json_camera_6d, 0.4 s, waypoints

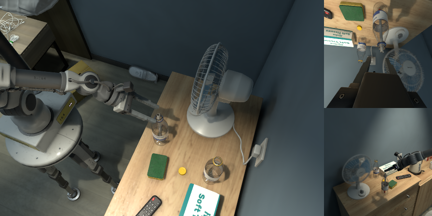R -28 18 876, 78 37 51, 17 -90 39, 41. Camera 1032, -4 -49 -87
{"arm": {"position": [-0.028, 0.018, 0.876], "rotation": [-0.602, 0.216, 0.769, 0.175, -0.904, 0.390], "gripper": 0.041}}

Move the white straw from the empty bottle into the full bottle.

{"arm": {"position": [-0.039, 0.009, 0.890], "rotation": [-0.608, 0.326, 0.724, 0.109, -0.868, 0.484], "gripper": 0.041}}
